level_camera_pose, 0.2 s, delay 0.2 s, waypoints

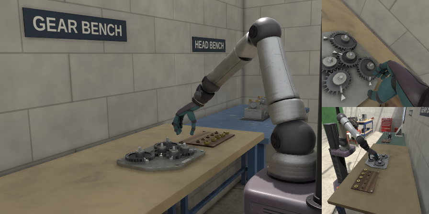R 94 305 1356, 0 100 0, -92 0 40, 45, tips 15 17 124, 21 77 126, 4 78 125, -12 78 121, -28 80 109. Base. Camera 1241, 0 14 99, 100 3 0
R524576589500600500408500540045t500500500i500500500m500500500r500500500l500500500 B500500500

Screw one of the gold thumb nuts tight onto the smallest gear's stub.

R538577599500600500409500541045t500499500
